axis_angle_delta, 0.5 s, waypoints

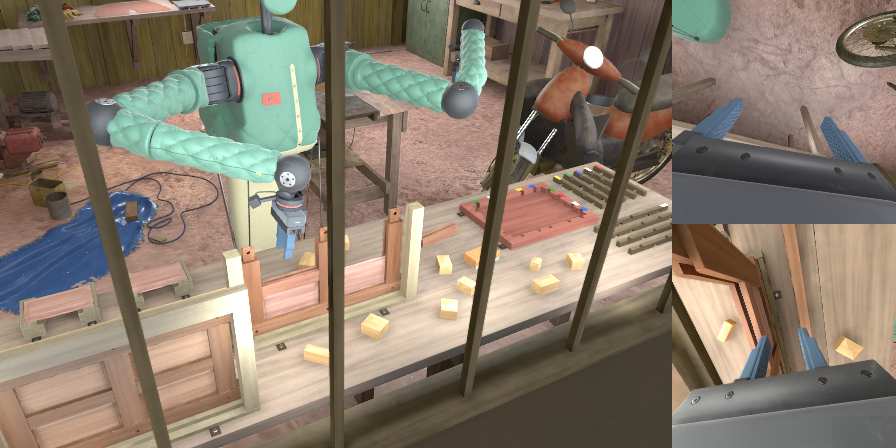R 818 -326 215, -1 -16 -99, -100 8 0, 40. L 246 767 283, 0 0 -100, 0 100 0, 110. Base. Camera 1906 -812 1038, -73 43 -54, 51 86 0

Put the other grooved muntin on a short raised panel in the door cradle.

right position: -5.1 14.9 -3.4; rotation: -0.10 0.07 0.99 2.3
left position: 0.1 0.1 -0.1
base: 0.0 0.0 0.0
